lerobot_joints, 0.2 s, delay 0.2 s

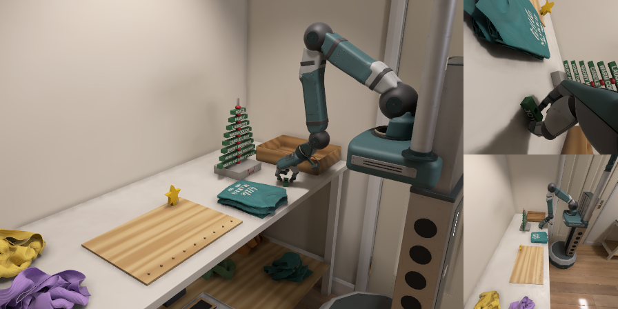R joints -2 50 141 -54 -36, 446 6 765, 20 -34 -92, 87 49 0, 14, tips 15 26 124, 15 67 125, 7 43 74. Torso joints 647. Base. Camera -277 1249 1371, 59 -73 -33, -78 -63 0
{"j1.pos": -1.9, "j2.pos": 50.4, "j3.pos": 140.6, "j4.pos": -53.9, "j5.pos": -35.5, "grip.pos": 15, "thumb_x.pos": 15.0, "thumb_y.pos": 26.2, "thumb_z.pos": 124.0, "index_x.pos": 14.9, "index_y.pos": 67.2, "index_z.pos": 125.0, "middle_x.pos": 6.5, "middle_y.pos": 43.2, "middle_z.pos": 74.0, "t1.pos": 647.0, "forward.pos": 0.0, "left.pos": 0.0, "turn_left.pos": 0.0}

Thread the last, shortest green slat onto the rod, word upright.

{"j1.pos": -1.9, "j2.pos": 50.4, "j3.pos": 140.6, "j4.pos": -53.8, "j5.pos": -35.5, "grip.pos": 5, "thumb_x.pos": 15.1, "thumb_y.pos": 32.7, "thumb_z.pos": 124.0, "index_x.pos": 15.1, "index_y.pos": 59.8, "index_z.pos": 125.1, "middle_x.pos": 6.5, "middle_y.pos": 43.2, "middle_z.pos": 74.2, "t1.pos": 647.0, "forward.pos": 0.0, "left.pos": 0.0, "turn_left.pos": 0.0}
